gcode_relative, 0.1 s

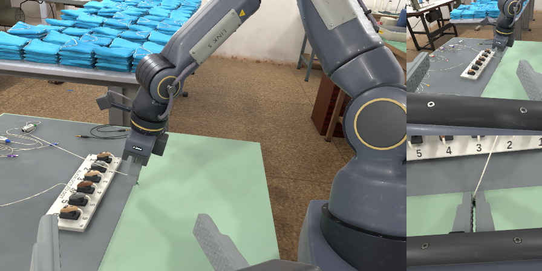R 455 -344 39, 21 -2 -98, -10 -99 0, 3. L 396 36 260, 36 -93 -7, -91 -34 -23, 110. Camera 369 224 448, -8 -88 -47, -99 4 10

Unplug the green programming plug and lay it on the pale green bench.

T1 G91 G1 X-1.7 Y-0.1 Z-5.0 A0.0 B0.0 C0.0 S0.0
